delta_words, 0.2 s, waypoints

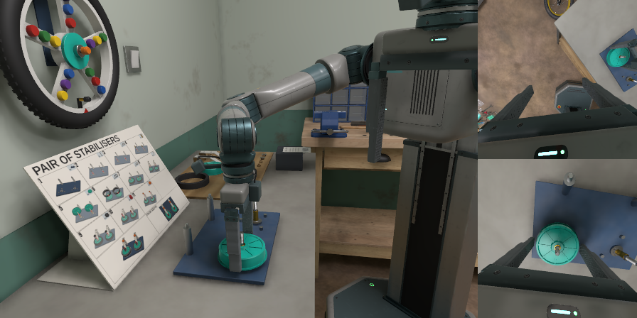R -10 400 622, 0 100 0, 23 0 97, 118. L 244 138 401, 0 100 0, -72 0 70, 128. Base. Camera 442, -1 29 96, 100 4 0

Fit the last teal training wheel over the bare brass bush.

R up 34 away 3 tipaway 0 L right 0 B500500500
